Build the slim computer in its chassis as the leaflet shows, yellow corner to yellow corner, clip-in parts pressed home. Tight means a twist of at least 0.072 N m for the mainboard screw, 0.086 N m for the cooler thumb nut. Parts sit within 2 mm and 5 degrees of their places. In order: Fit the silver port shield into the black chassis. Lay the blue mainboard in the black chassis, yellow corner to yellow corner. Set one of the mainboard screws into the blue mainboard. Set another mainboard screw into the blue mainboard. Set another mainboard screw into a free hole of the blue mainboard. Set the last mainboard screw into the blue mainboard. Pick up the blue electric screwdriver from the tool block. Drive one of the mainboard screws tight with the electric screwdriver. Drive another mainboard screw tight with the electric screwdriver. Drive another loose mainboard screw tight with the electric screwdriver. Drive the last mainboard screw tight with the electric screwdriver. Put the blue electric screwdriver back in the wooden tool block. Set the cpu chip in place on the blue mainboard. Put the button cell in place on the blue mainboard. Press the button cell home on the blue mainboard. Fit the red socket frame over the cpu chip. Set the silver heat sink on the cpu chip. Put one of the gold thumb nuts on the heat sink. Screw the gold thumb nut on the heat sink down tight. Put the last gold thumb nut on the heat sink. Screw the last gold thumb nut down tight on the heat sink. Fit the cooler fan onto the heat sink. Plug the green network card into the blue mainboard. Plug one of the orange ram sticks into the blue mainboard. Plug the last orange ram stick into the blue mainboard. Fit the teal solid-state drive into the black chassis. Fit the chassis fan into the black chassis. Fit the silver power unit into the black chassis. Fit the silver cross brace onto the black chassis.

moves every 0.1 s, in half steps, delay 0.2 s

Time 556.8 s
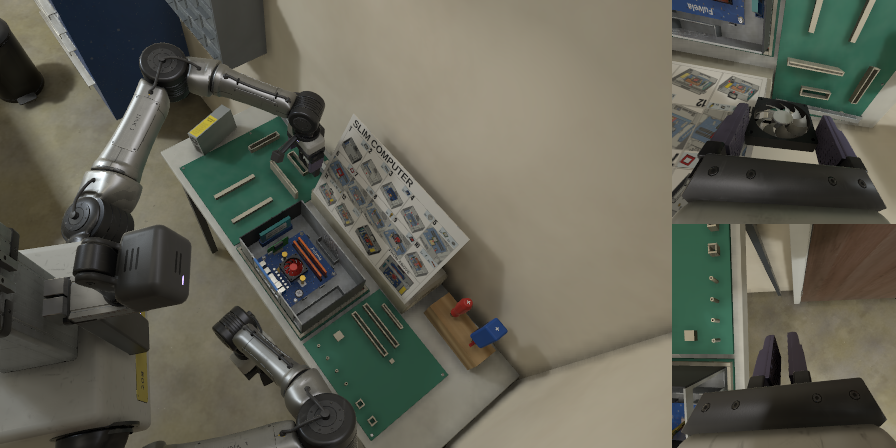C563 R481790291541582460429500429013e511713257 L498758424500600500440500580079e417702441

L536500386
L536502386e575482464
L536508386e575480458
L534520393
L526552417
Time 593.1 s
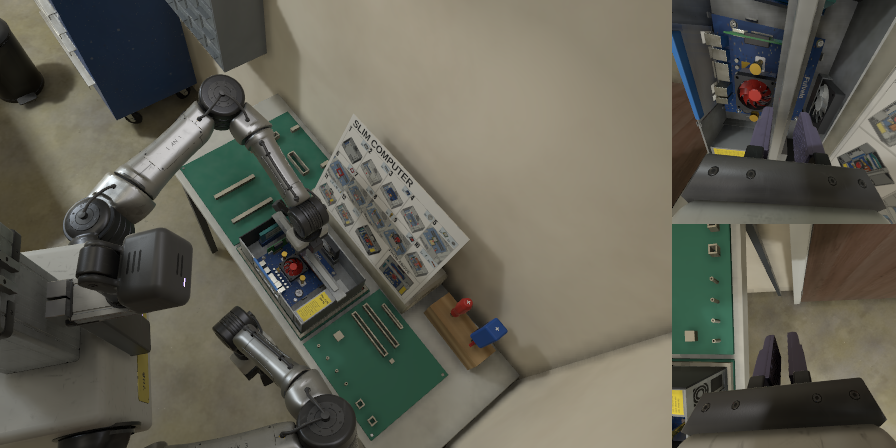C563 R481790291541582460429500429013e511714256 L498780373499600502579500561032e448709428

L446436569500500500540e404482541
L447436570500500500539e401484536
L447436570
L445436571
L446438569
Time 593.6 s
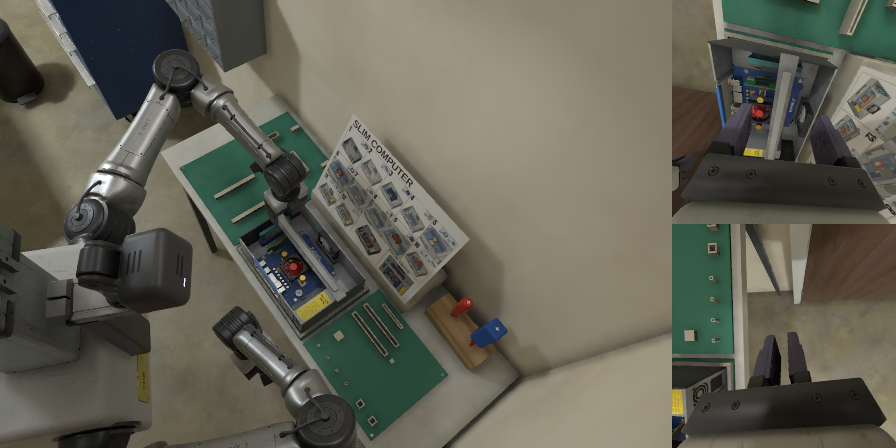C563 R481790291541582460429500429013e511714256 L486765389499600502579499561073e424704439

L449440566
L458450555
L469462543
L483480523
L494492508
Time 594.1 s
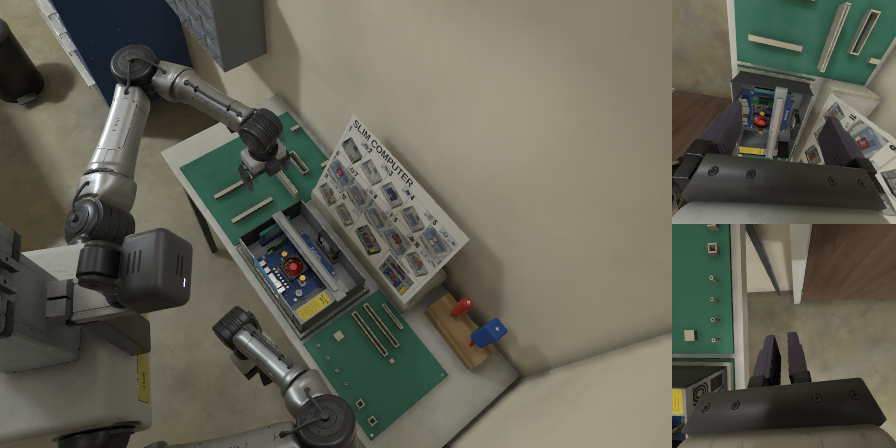C563 R481790291541582460429500429013e511714256 L472749406499600501579500561094e401707444

hold
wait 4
R500500500500500500540
R500500500500500500540
R500500500500500500540
R500500500500500500540
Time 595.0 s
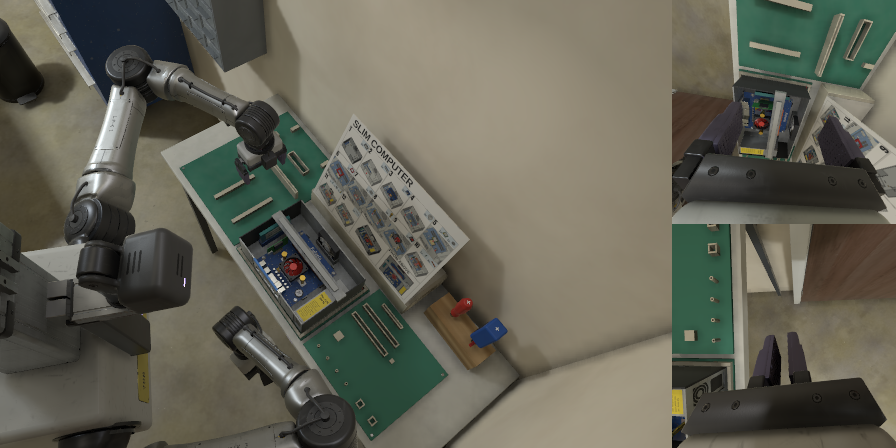C563 R481790291541582460429500429013e511714256 L470747409499600502579500561094e397708444

R500500500500500500540
R500500500500500500540
R500500500500500500540
R500500500500500500540
hold
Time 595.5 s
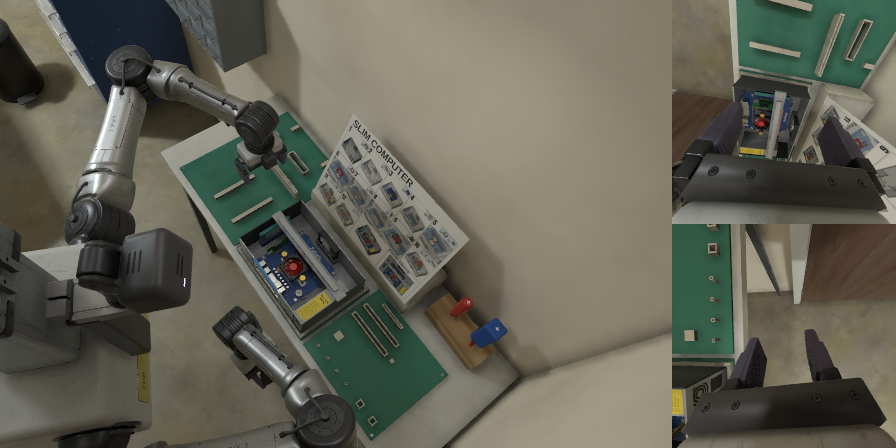C563 R481790291541582460429500429054e511714256 L470747409499600502579500561094e397708444

hold
hold
hold
hold
hold
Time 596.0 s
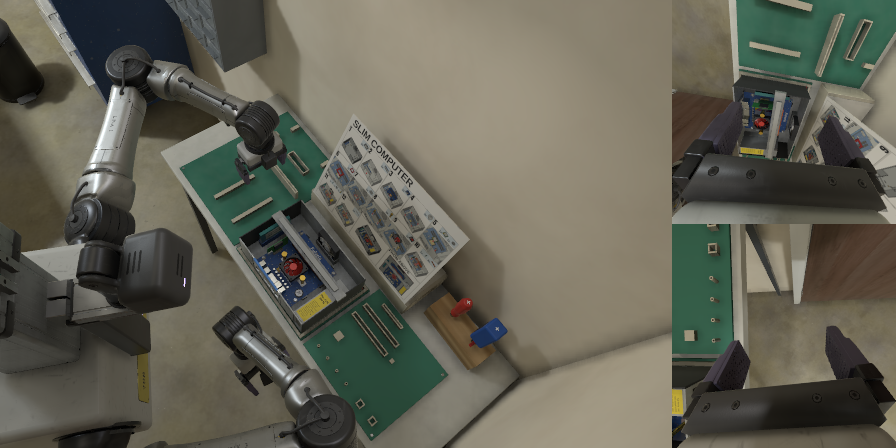C563 R481790291541582460429500429094e511714256 L470747409499600502579500561094e397708444

hold
hold
hold
hold
hold
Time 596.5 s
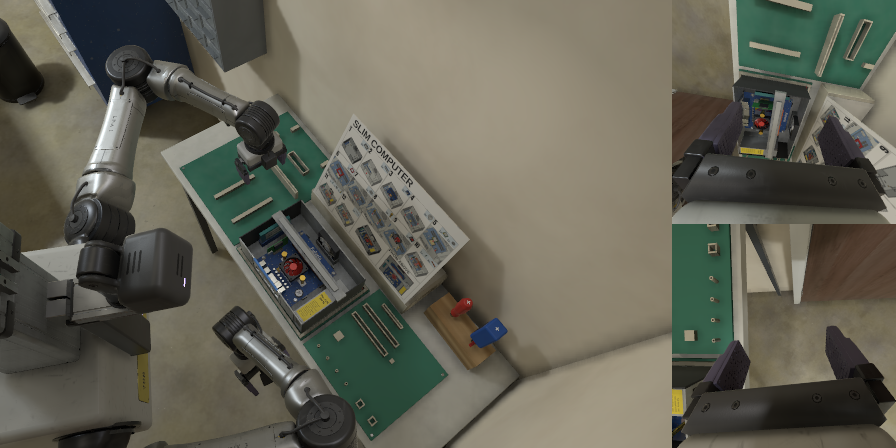C563 R481790291541582460429500429094e511714256 L470747409499600502579500561094e397708444

hold
hold
hold
hold
hold
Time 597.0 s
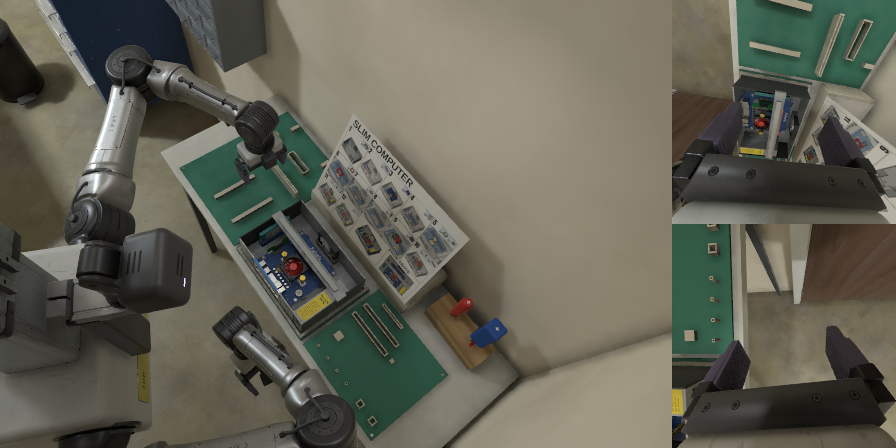C563 R481790291541582460429500429094e511714256 L470747409499600502579500561094e397708444

done
